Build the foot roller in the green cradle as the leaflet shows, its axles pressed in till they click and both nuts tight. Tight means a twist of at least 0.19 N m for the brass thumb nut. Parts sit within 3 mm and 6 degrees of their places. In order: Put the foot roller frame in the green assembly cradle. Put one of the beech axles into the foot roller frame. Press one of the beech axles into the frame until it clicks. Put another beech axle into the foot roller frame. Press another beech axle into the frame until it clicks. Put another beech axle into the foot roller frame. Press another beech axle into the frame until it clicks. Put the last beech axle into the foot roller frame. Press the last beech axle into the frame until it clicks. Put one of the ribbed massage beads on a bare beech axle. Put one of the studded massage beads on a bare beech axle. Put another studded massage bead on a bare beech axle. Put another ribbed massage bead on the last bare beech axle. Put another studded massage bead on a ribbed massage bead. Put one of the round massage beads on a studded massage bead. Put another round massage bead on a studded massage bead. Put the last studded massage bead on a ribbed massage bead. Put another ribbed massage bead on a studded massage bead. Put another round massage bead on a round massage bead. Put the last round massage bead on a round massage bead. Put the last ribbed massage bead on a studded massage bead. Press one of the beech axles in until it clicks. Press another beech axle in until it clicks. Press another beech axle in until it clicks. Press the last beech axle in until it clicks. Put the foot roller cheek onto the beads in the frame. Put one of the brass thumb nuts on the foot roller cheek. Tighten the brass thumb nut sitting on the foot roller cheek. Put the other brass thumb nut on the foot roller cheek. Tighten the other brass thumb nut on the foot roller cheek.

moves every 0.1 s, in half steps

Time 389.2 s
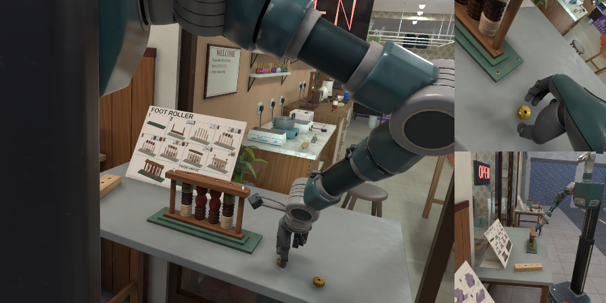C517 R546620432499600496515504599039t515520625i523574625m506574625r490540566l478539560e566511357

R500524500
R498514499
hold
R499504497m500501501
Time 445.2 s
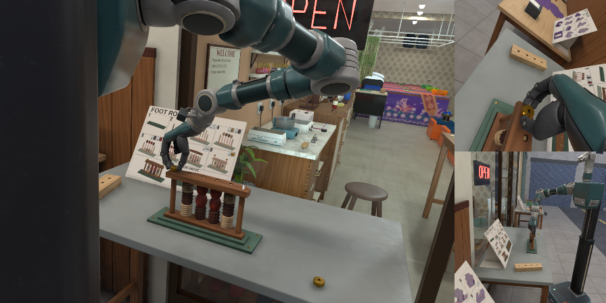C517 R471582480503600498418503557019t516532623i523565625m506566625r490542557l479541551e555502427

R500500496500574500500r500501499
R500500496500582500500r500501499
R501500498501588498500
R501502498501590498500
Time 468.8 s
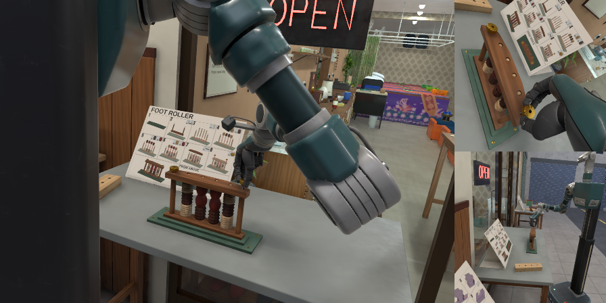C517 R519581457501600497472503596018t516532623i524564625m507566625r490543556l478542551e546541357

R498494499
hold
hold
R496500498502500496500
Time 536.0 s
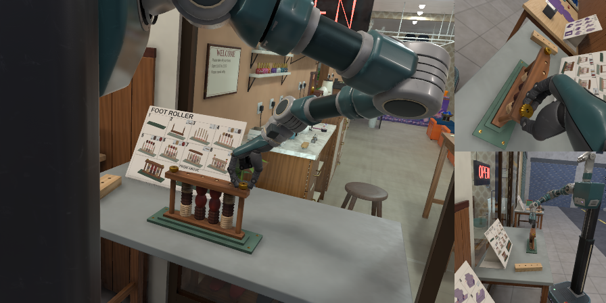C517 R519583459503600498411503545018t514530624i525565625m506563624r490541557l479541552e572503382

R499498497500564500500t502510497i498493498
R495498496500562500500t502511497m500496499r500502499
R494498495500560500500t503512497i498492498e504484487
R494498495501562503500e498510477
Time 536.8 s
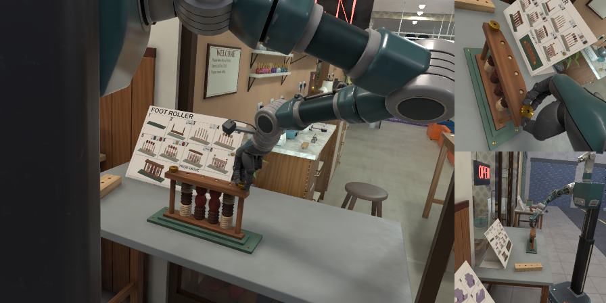C517 R519583458501600497470503595018t512531624i524564625m506563625r490543556l478542551e571505373

Ri498491497
hold
hold
R496498498500512500500
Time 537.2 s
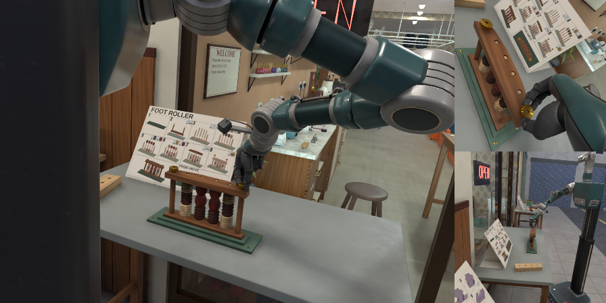C517 R519583458501600497478503598018t513531624i524563625m506563625r490543556l478542551e571507372

R496498498500524500500
R496498498500534500500t507516495m500493497
R496498498500538500500
R496498498500536500500
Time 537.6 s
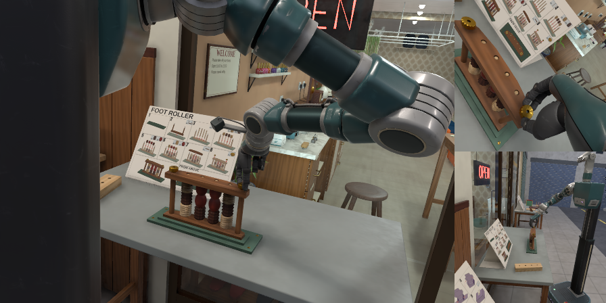C517 R519583458500600497499503600018t512531624i524563625m506563625r490543556l478542551e566517368

R496498498500530500500
R496498498500518500500t508516495
hold
hold
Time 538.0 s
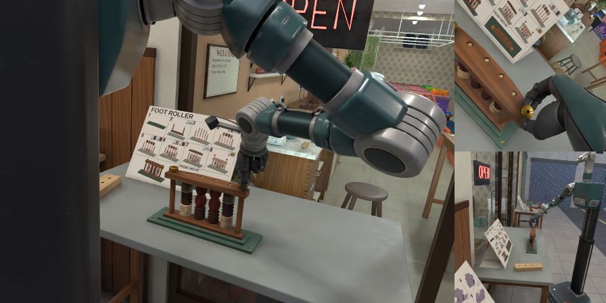C517 R519583458499600497513503599018t512531624i524563625m506564625r490543556l478542551e563522367

R496500498500512500500
R496500498500524500500t510516495m499492497
R496498498500534500500
R496498498500538500500
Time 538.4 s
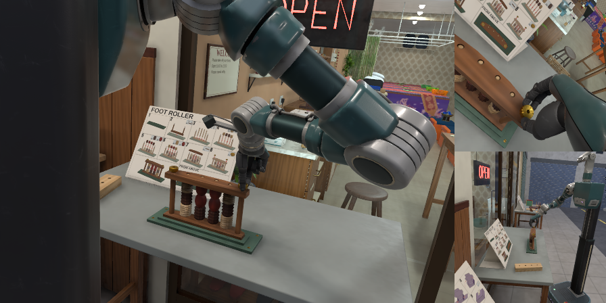C517 R519583458499600497526503596018t513531624i524563625m506564625r490543556l478542551e559528366

R496500498500538500500
R496500498501532498500
R496498498501518498500
hold
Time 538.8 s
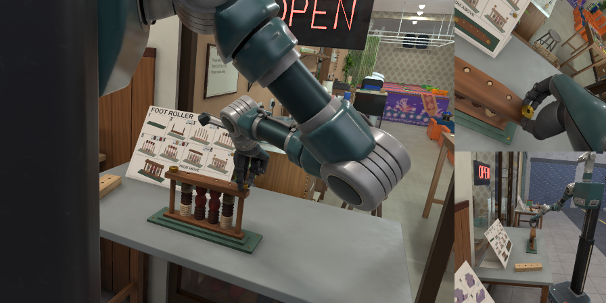C517 R518583458499600498546503589018t513531624i524563625m506564625r490543556l478542551e553536366

R498500499500502500500
hold
hold
R499498497500514500500t503516495m500491496
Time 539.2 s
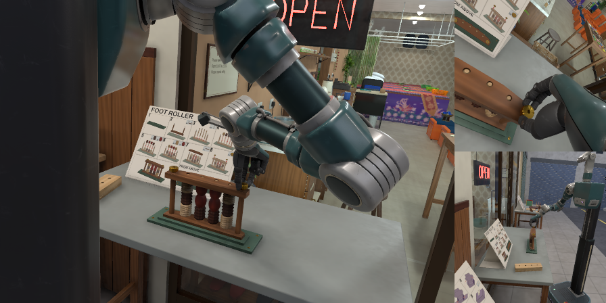C517 R518583458499600498547503588017t518531624i524563625m505564625r490543556l478542551e553536366

R497498496500528500500e478524509
R496500498500534500500
R496500498500532500500
R497500496500522500500
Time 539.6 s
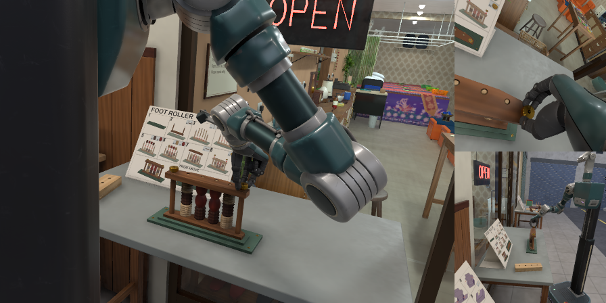C517 R518583458498600498565503576017t515531624i524562625m506565625r490543556l478542551e547542368

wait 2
Rt504511497i498494499m500492497
Rt501504499i499498499m500497499
Rt500499500i500501500m500501500
R499500497
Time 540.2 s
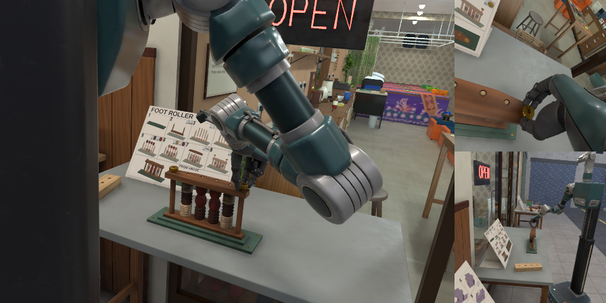C517 R518583458498600498566503575020t514530624i524564625m506566625r490543556l478542551e546543369

Rt501499500i500502500m500502500
Rt501498500i500502500m500502500
Rt500493500i500506500m500506500r500499501l500499501
Rt500488500i500513500m500511500r500499502l500499504
Rt500484500i499516500m500515500r500498506l500499503
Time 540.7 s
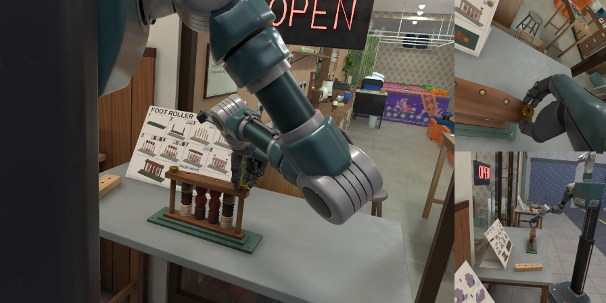C517 R518583458498600498566503575033t515523624i524571625m506572625r490542557l478541552e546543369

Rt500482500i499517500m500517500r500499504l501499506
Rt500485500i500514500m500514500r500497504
Rm500508500r500498503
Ri500504500r500499503l500500502
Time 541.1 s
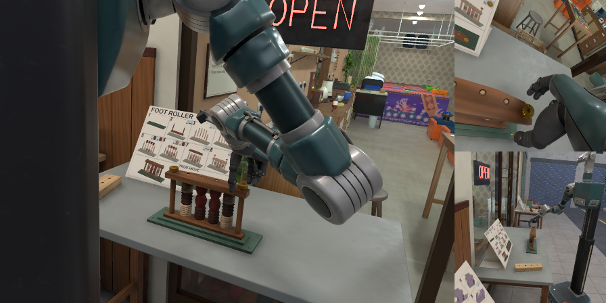C517 R518583458498600498566503575070t515505624i524590625m506590625r490539563l479540558e546543369

hold
Rt500499500l500499501
Rr500501501
R498494499r500501501
R498476499r500501501
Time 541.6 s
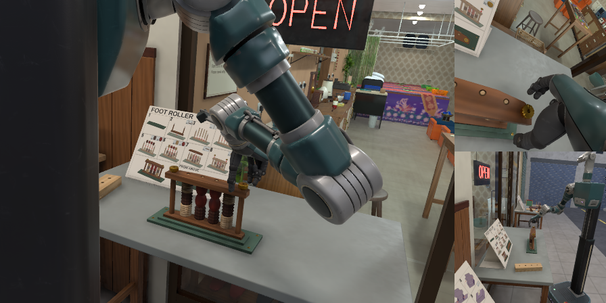C517 R518583458498600498566503575073t515503624i524591625m506591625r490540565l479539559e546543369

R498452499500496500500r500500501
R496426498500474500500
R496406498500448500500
R496400498499434497500
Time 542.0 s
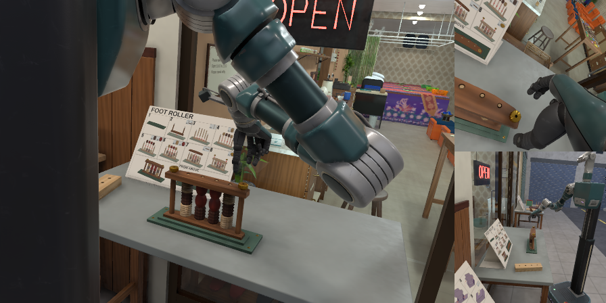C517 R518566458499600498547503588073t515503624i524591625m506591625r490540566l479539559e553537370

R495404497498432499500
R492426498500444500500e555416495
R492450498502462501500e535440492
R494476499500480500500
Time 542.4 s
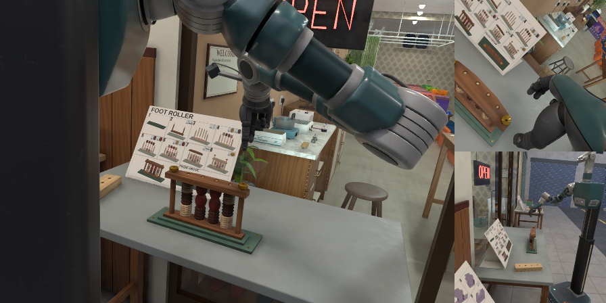C517 R518553458500600497514503599073t515503624i524591625m506591625r490540566l479539559e564520370

hold
hold
hold
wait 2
R498500499
